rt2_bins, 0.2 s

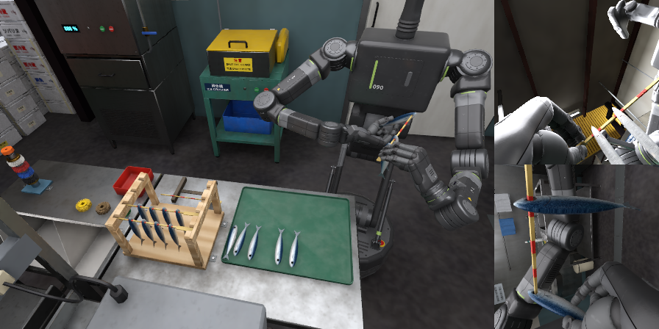R 235 31 290, -78 53 33, 21 72 -67, 8, tips 16 31 124, 15 62 125, 7 45 63, -10 43 56, -22 42 51. L 450 21 331, -36 -92 -17, 16 12 -98, 0, tips 15 -40 124, 20 -54 125, 5 -52 125, -12 -50 122, -27 -51 109. Base. Camera 1150 -55 876, -65 -34 -68, -41 91 -7

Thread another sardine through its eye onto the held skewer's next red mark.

0 134 127 127 128 128 128 255 128 128 128 128 128 128 128 128 128 128 128 128 128 128 128 128 128 128 128 128 128 255 128 128 128 128 128 128 128 128 128 128 128 128 128 128 128 128 128 128
